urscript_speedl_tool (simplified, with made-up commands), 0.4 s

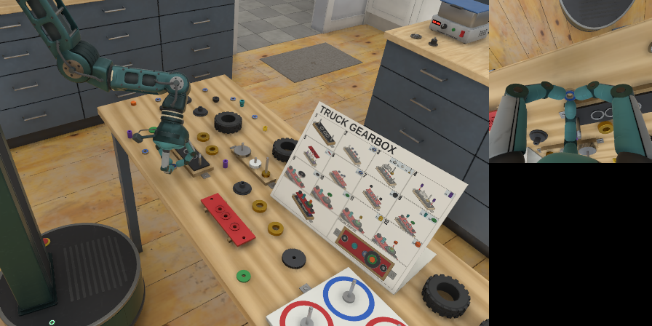R -167 797 958, 0 100 0, 23 0 97, 16, tips 0 -17 136, 14 8 136, -14 8 136. Base. Camera 836, 3 63 78, 100 -5 0

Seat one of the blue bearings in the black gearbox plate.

speedl(in_tool([0.032, 0.199, -0.015, 0.01, -0.01, -0.46]), a=5)
rq_move(253)
set_thumb([0.000, 0.005, -0.005])
set_index([-0.005, -0.002, -0.005])
set_middle([0.005, -0.005, -0.006])
set_base([0.000, 0.000, 0.000])
